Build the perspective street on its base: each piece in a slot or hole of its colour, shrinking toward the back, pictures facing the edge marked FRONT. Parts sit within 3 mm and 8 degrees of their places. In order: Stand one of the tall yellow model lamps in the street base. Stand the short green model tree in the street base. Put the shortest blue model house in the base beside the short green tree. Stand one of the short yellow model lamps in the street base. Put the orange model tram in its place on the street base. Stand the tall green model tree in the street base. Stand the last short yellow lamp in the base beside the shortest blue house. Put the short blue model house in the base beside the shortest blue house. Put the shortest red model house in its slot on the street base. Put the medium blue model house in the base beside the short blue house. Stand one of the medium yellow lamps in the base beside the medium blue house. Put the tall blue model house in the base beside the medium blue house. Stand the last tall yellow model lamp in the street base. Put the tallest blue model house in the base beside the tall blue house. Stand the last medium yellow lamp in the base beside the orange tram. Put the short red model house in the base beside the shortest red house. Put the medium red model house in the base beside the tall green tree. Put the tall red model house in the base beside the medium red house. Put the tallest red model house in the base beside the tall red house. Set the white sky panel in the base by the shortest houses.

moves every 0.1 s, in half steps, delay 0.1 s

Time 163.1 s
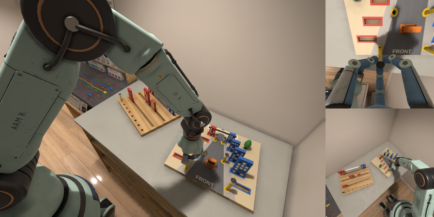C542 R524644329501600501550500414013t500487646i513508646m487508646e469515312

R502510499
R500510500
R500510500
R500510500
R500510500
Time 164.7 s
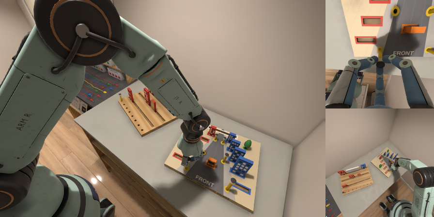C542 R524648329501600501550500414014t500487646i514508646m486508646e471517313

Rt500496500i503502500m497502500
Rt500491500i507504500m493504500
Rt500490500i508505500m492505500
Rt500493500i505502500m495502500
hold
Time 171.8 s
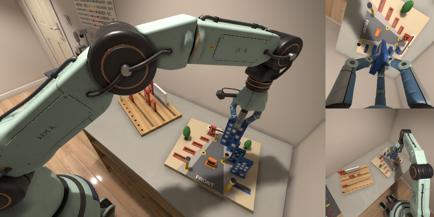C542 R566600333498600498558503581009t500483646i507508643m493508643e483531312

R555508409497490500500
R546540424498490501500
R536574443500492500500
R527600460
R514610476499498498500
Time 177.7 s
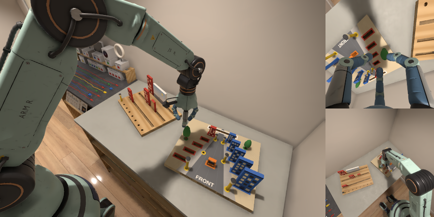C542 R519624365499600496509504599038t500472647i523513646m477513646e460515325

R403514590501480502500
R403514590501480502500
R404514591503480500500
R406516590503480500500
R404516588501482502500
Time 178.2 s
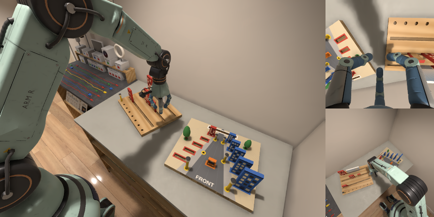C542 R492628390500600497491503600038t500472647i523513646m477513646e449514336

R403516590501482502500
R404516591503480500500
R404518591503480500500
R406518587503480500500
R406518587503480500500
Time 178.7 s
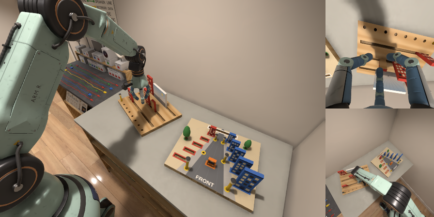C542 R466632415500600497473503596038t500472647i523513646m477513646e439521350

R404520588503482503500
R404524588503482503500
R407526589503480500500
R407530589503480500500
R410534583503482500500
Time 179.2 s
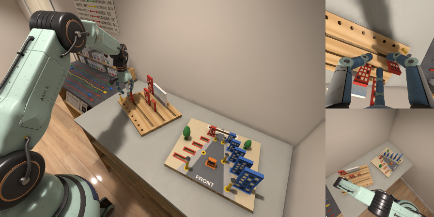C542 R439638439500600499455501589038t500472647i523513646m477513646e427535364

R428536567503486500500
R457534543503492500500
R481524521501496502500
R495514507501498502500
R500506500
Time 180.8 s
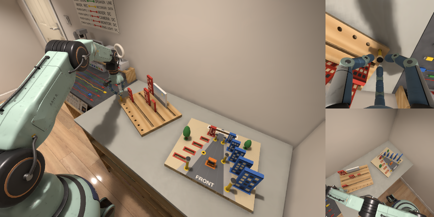C542 R423652455500600500445500584029t500477645i519511645m481511645e418555375

R500514500t500504499i495497499m505497499
R500506500t500496501i505503502m496503502
hold
Ri505503502
hold
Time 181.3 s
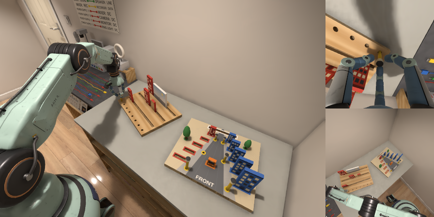C542 R423655455500600500445500584030t500476646i519511646m481511646e418557376

Rt500505500i496497500m504497500
Rt500511500i490494500m510494500
Rt500511500i490494500m510494500
Rt500501500i497499499m502499499
Rt500505498i492496496m507496496
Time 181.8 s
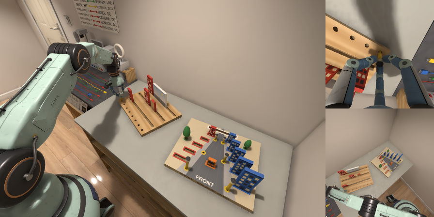C542 R423655455500600500445500584014t500485647i513508647m487508647e418557376

Rt500510495i487492492m513492492
R500498500t500513494i484491491m516491491
R500482500
R503462497i486492492m514492492
R519444485
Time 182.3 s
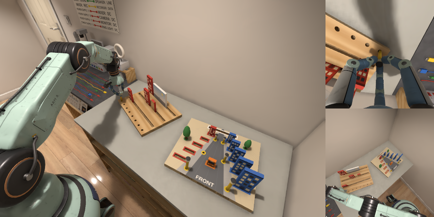C542 R423652455500600500445500584010t500486646i511507645m489506645e418556375

R539434466500498500500
R562434447
R581440431500496500500
R590450424
R593456421497496500500
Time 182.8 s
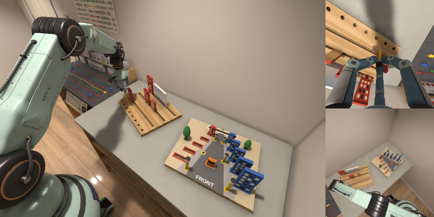C542 R439636442500600501444499583011t500486646i511507645m489506645e425537366

R593464421497494500500
R595468420499494498500
R596470419500496500500
R598472418498496501500
R598474418497494500500
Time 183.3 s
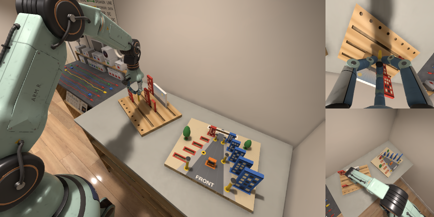C542 R465626420500600501440499580010t500486646i511507645m489506645e436521351

R595474420499494498500
R593476421499496498500
R595478420499496498500
R598482420499496498500
R598484418498496501500
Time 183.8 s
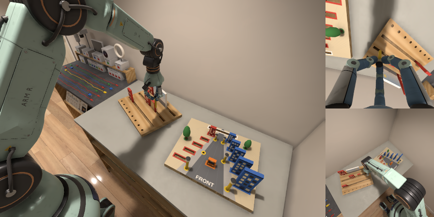C542 R491620397500600501436499577010t500486646i511507645m489506645e446514338

R596488419498494501500
R596494419499494498500
R596502419499496498500
R596508419499496498500
R596518419499496498500
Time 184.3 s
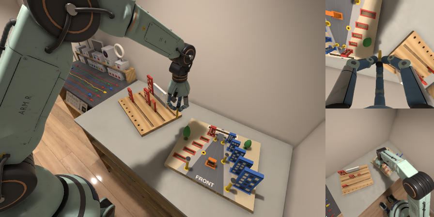C542 R518618375499600500433499574010t500486646i511507645m489506645e457514328

R595532420499496498500
R587552429499496498500
R576570438499496498500
R556588455
R537598470502498499500
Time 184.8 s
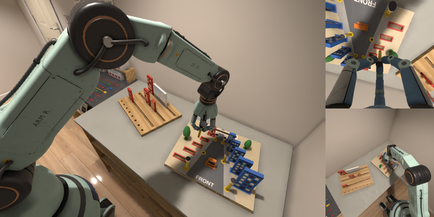C542 R540629356499600500430500571010t500486646i511507645m489506645e473524322

R519580485
R505554493
R502526499
R500510500
R498504501
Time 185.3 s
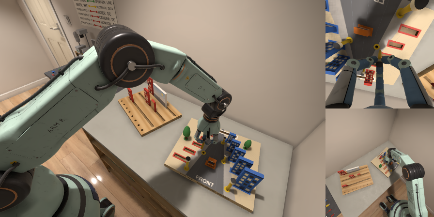C542 R545647352500600500429499571010t500486646i511507645m489506645e481534323

hold
hold
R500500500
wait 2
R500502497
R503502495499500498500m515493492
R505502493
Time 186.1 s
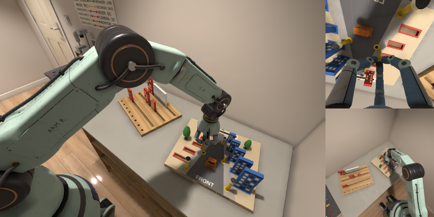C542 R545648352500600500429500571010t500486646i511507645m489506645e481534323

R504504492499500498500
R504504492499500496500
R505504493
R505504493499500498500
R503506495499500498500
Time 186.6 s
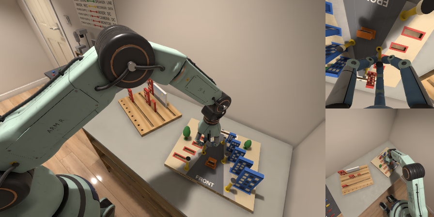C542 R547649349503600499430502571010t500486646i511507645m489507645e481534322

R502506496
R502506499
R500508500
R500510500
R500510500
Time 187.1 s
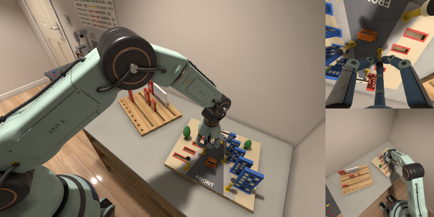C542 R547651349503600499430503571010t500486646i511507645m489507645e482535322

R500510500
R500510500
R500510500
R500508500
hold
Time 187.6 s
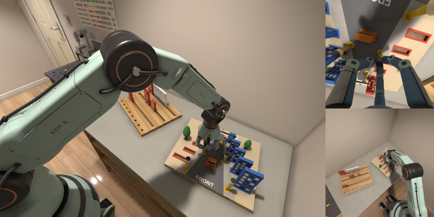C542 R547654348503600499430503571010t500486646i511507645m489507645e483537322

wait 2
Rt500506497i493495496m507496496
Rt500499500i499500500m501500500
Rt500498500i502501500m498501500
Rt500496500i503502500m497502500
Rt500491500i508505500m492505500
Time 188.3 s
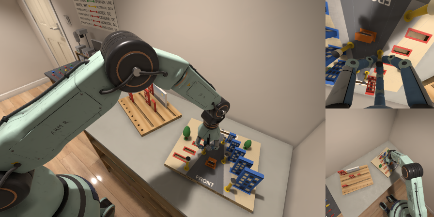C542 R547654349503600499430503571013t500484646i512507646m488507646e483537322

Ri508505500m491505500
Rm494503501
Ri503502501
Rm499500501
hold
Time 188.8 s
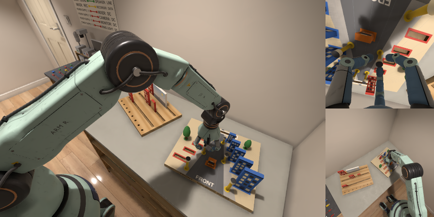C542 R547654348503600499430503571033t500475646i521513646m479512646e483537322

R498490501
R498474501
R492454512500494500500
R477432529500486500500
R458430553500474500500
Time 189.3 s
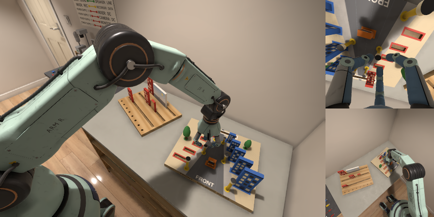C542 R546646351503600499427503568034t500475646i521513647m479512647e480534322

R437442575498464501500
R425460592500456503500
R419474597500452503500
R420484599500452503500
R420492599501452502500
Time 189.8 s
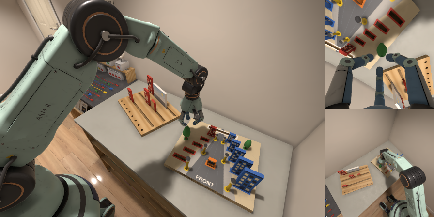C542 R527634373503600500407503536034t500475646i521513647m479512647e468524330

R420498599501454502500
R419502597500454503500
R419506600500452503500
R420508599501452502500
R420510599501452502500
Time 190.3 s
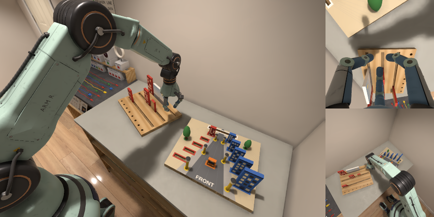C542 R507634398502600500400502497034t500475646i521513647m479512647e458525342

R421514596500454503500
R421522596500454503500
R428528589501456502500
R444534571501466502500
R467534542501480502500
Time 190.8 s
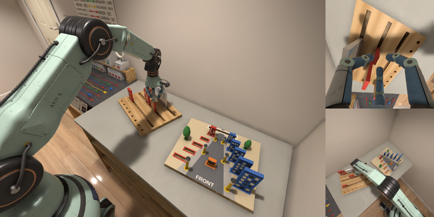C542 R484640426500600500413500451034t500475646i521513647m479512647e449535356

R485528517
R495514504502498499500
R500506500
hold
hold
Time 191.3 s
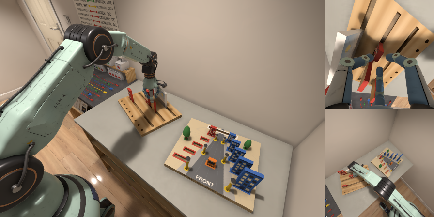C542 R481645430500600500416500445034t500475646i521513647m479512647e447541361

hold
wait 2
R502516499t500498501i502501500m498501500
R500530497
R500536497m498501500
R500532500t500499500
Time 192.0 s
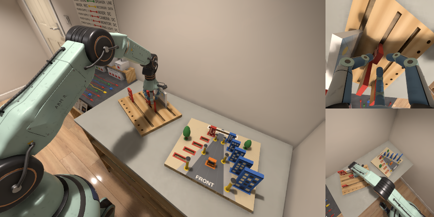C542 R481648429500600500416500445036t500474647i523513647m478513647e448542361

R500524500
R500514500
R500506500
hold
hold
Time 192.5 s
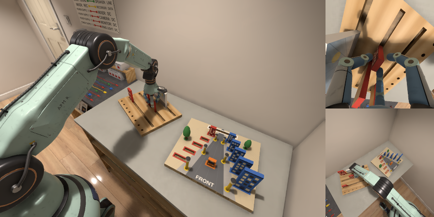C542 R481653429500600500416500445038t500473647i523514647m477513647e449545362

Rt500506500i495496500m506497500
Rt500512500i489493500m511494500
Rt500513500i489494500m511494500
Rt500505499i496498499m503498499
Rt500504497i495496496m505496496
Rt500509495i490492493m511492493
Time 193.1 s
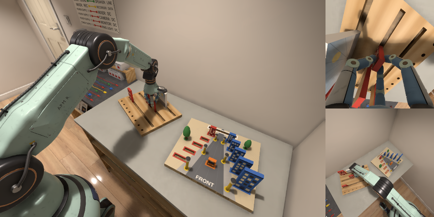C542 R481653429500600500416500446019t500483648i515510648m485510648e448545362

R500498500t500513493i487490491m514490491
R500482500i490491494m510491494
R503466497501504502500t500515493i494491496m506491496
R514452489503516500500t500513494i496491497m503491497
R529448476500530500500
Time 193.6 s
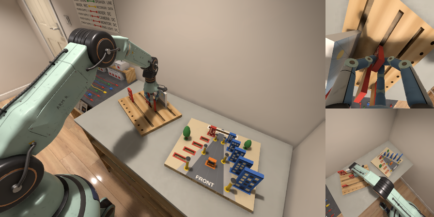C542 R481651429500600500416500446010t500483646i508507643m493508643e448543361

R548456461499550498500t500514493i497490496m503490496
R563470451499566498500t500514494i492493494m508492494
R569480446499572498500
R570486443499572498500
R570490443499572498500
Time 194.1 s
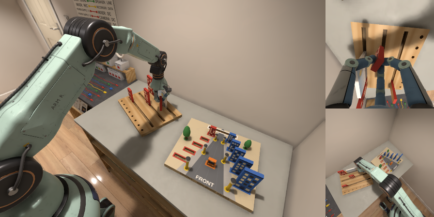C542 R495640418501600500400501493009t500482647i507507643m493507643e453535354

R569492446499572498500
R569496446499572498500
R569498446499572498500
R568500444499572498500
R568500444499572498500
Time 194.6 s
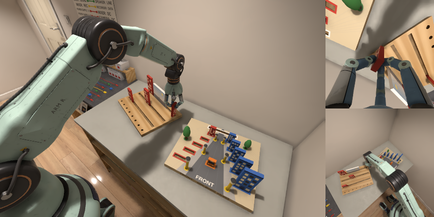C542 R514638403502600499419502558009t500483647i507508643m493507643e462534346

R569500446499572498500
R571502445499572498500
R571504445499572498500
R569506446497572500500
R568508444497572500500
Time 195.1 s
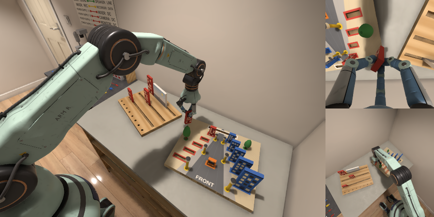C542 R533638388501600497475503597009t500483647i507508643m493507643e472538339

R569510446499572498500
R568516447499570498500
R560522451497562500500
R542524466500544500500
R523526481500526500500
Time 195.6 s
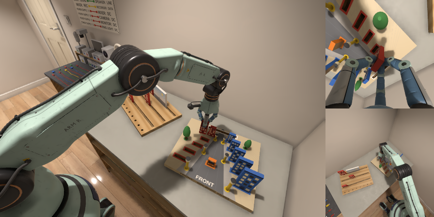C542 R552642373498600495539505592009t500483647i507508643m493507643e483549333

R509518492499512498500
R503508497
R500504500
hold
hold
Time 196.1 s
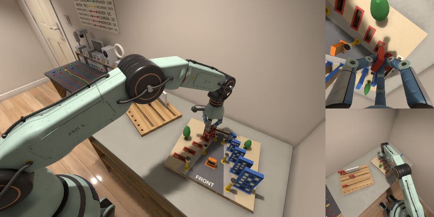C542 R555646370498600496551505586009t500483647i507508643m493507643e485553332

hold
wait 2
R497502500
R496506498498498501500
R496506498497498500500
R496508498497500500500
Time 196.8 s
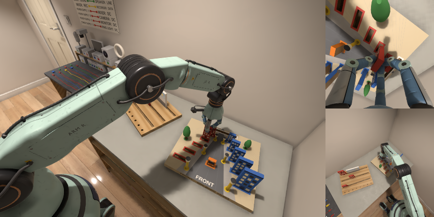C542 R554647370498600495550506587009t500483647i507508643m493507643e485553332

R494508499497500500500
R497508500
R500508500
R500510500
R500508500
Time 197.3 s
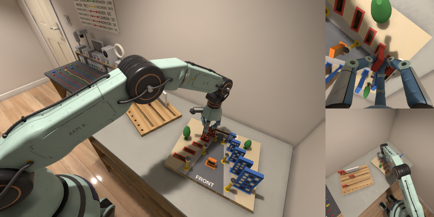C542 R553649370498600493550507587009t500483647i507508643m493507643e485554333

R500508500
R500510500
R500510500
R500510500
R500508500
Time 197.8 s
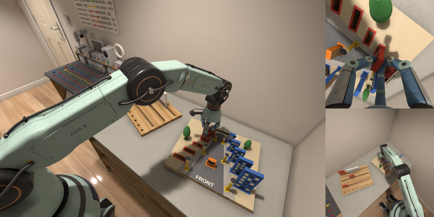C542 R553652370498600493550507587009t500483647i507508643m493507643e486556333

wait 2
Rt500510495i495494496m505494496
Rt500503499i498498499m502498499
Rt500499500i501501500m499501500
Rt500497500i503502500m497502500
Rt500495499i505502500m495502500
Rt500491499i513505502m486505502
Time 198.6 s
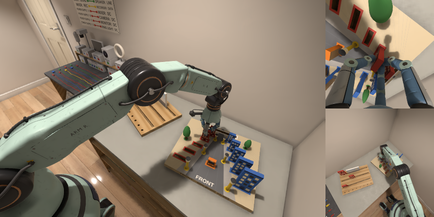C542 R553652370498600493550507587013t500480647i508509643m492509643e486556333

Rt500493500i513504503m487504503
Ri510503503
Rt500500501m495501502
Ri503501501
R500496500t500501500
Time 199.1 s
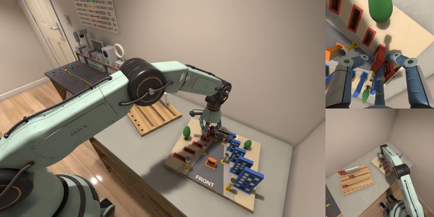C542 R553653370498600493550507587037t500472647i522513646m478513646e486556333

R498482501
R494462505
R474442521500502500500
R448432540500506500500
R424440559500510500500
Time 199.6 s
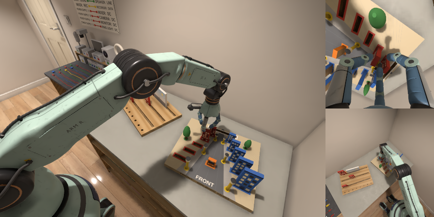C542 R549643373498600493551507586037t500473647i523514646m477513647e483550334

R409456572501512502500
R401470578503512500500
R396478582503512500500
R395486583503512500500
R396492582502514499500
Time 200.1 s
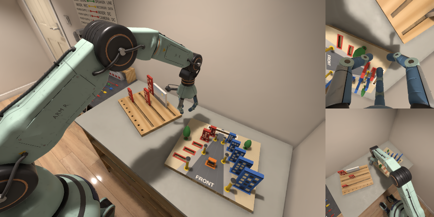C542 R523633394498600495560505580037t500473647i523514646m477513647e469535341

R396496582502514499500
R398500581501512502500
R396502582501512502500
R399504582503512500500
R395504583503512500500
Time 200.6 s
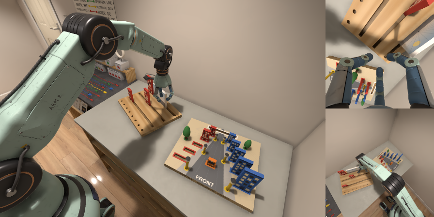C542 R494632417498600497570504572037t500473647i523514646m477513647e454533351

R398504581502512499500
R396506582502514499500
R395508583503514500500
R396510582503512500500
R398512583504512499500
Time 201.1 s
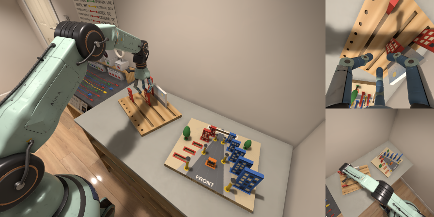C542 R469634437499600498577502563037t500473647i523514646m477513647e441539363

R402514580503512497500
R409518572502512499500
R434522552
R461520532503504500500
R483514514
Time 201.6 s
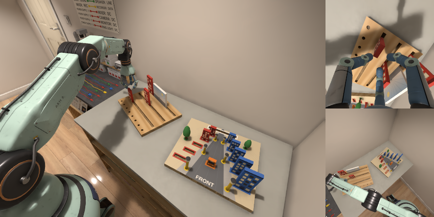C542 R444638457500600499583500555037t500473647i523514646m477513647e428556374

R495508504
hold
hold
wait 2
R500502500
hold
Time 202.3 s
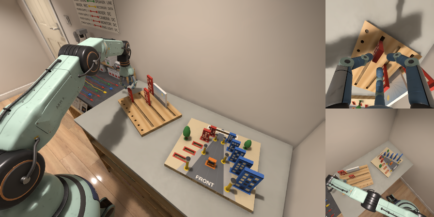C542 R442640458500600500584500555037t500473647i523514646m477513647e427559375

hold
hold
R500514500
R500528500
R499536498
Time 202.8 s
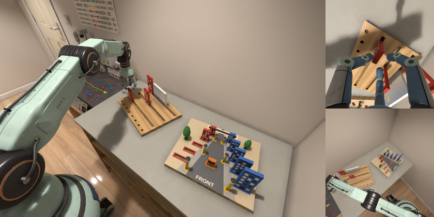C542 R442643458500600500584500555037t500473647i523514646m477513647e427559375

R499532498
R500524500
R501516502
hold
hold
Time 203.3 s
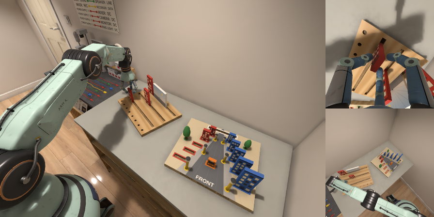C542 R442649459500600500584500555037t500473647i523514646m477513647e427563376

hold
hold
Rt500512500i490494500m511494500
hold
Rt500513500i490494500m511494500
Rt500501499m501499499
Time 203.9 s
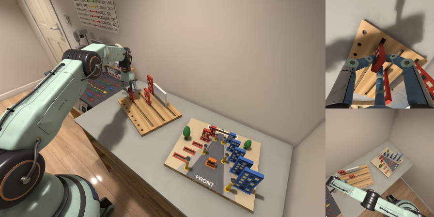C542 R442649459500600500584500555022t500482647i517510647m484510647e427563376

Ri495496499
Rt500507497i496496497m506495497
Rt500514495i492494495m513492494
Rt500518493i487491492m517489491
R500490500t500518492i487489491m514488491
